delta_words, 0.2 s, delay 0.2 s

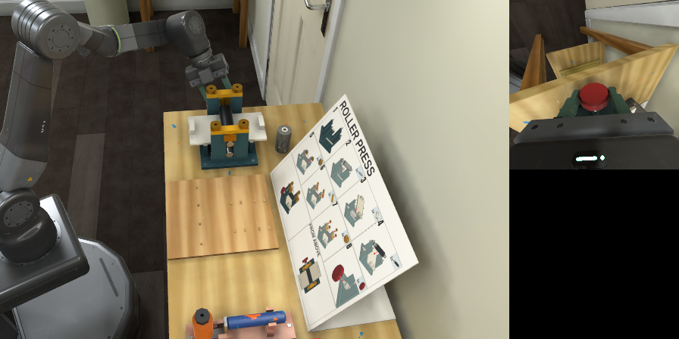R -49 894 983, 42 87 -27, 91 -40 12, 54. Base. Camera 937, 4 77 63, 100 -5 0

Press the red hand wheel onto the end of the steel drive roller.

R right 1 up 1 near 10 close 10 B500500500
